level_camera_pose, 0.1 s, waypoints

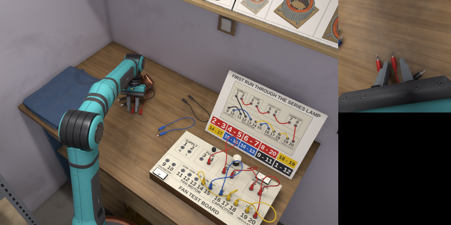R -183 1137 1025, -7 87 -49, -99 0 14, 27. Camera 1153, 0 75 66, 100 1 0
R454784506493587451401500514027

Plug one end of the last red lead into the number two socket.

R454784506493587451401500514000
